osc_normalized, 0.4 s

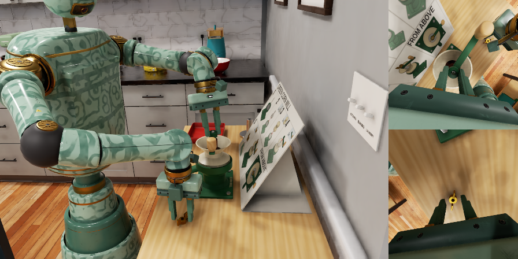R 493 -238 25, 1 -1 -100, 100 8 1, 36. L 528 -34 187, 18 -22 -96, -82 -57 -2, 24. Base. Camera 770 -879 567, -31 87 -39, 95 31 -5

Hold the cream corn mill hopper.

[-0.009, 0.124, 0.266, 0.083, -0.164, 0.197, 0.35, -0.017, 0.058, 0.196, -0.059, -0.013, -0.061, 1.00, 0.000, 0.000, 0.000]
